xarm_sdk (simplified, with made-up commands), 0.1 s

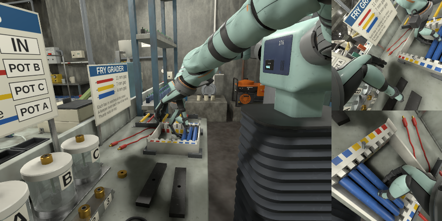R 431 -13 923, -56 8 -82, 81 -15 -57, 24, tips 12 21 105, 18 57 106, 4 58 105. L 473 186 1045, 0 -1 -100, -88 48 0, 81, tips 13 10 103, 18 -89 104, 3 -90 105. Base. Camera 460 731 1229, 6 -96 -26, -100 -5 -4
right.set_servo_cartesian([430.7, -13.3, 922.6, -145.2, 1.0, 80.1])
right.set_gripper_position(250)
right.move_thumb(12.2, 21.1, 104.9)
right.move_index(17.9, 57.5, 105.6)
right.move_middle(3.6, 57.5, 105.3)
left.set_servo_cartesian([472.5, 186.0, 1044.7, -179.9, -0.3, -118.9])
left.set_gripper_position(850)
left.move_thumb(12.7, 10.3, 103.3)
left.move_index(17.8, -89.0, 104.3)
left.move_middle(3.4, -89.5, 105.3)
base.move(0.0, 0.0, 0.0)

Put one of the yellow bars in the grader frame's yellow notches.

right.set_servo_cartesian([433.5, -13.5, 935.1, -145.2, 1.0, 80.1])
right.set_gripper_position(253)
right.move_thumb(12.2, 20.8, 104.9)
right.move_index(17.9, 57.3, 105.6)
right.move_middle(3.6, 57.3, 105.3)
left.set_servo_cartesian([472.6, 186.0, 1044.7, -179.9, -0.2, -118.9])
base.move(0.0, -0.1, 0.0)
